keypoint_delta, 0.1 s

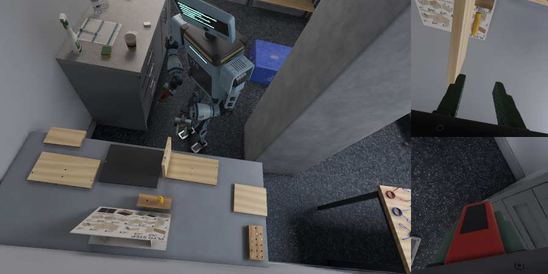R -164 1401 1153, -56 80 -23, -81 -47 35, 42. L 9 1151 649, -11 -18 -98, 99 0 -11, 40. Base. Camera 2058, 13 87 48, 99 -15 0

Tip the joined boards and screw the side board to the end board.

R496529535516503505534529515 L500500500 B500500500
